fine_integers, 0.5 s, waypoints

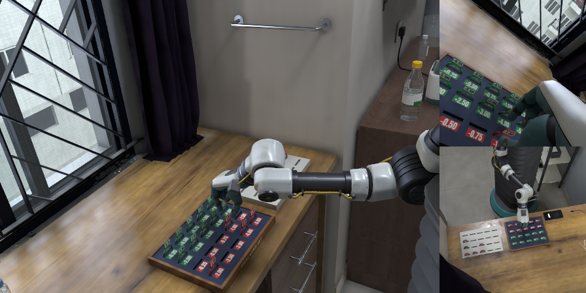R 493 -403 858, 8 -5 -100, 82 -57 9, 13, tips 15 27 124, 16 66 126, 7 44 74, -9 41 66, -21 39 60. Base. Camera 409 441 1531, 9 -86 -50, -99 -5 -9
49301,-40287,85786,27142,14216,754,1287,1502,2720,12411,1556,6649,12560,656,4365,7389,-945,4063,6594,-2099,3921,5962,0,0,0

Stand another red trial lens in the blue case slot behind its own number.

46539,-50389,86495,27200,14258,604,1267,1568,2679,12419,1550,6625,12559,652,4380,7397,-948,4069,6600,-2092,3936,6004,-13,18,-2
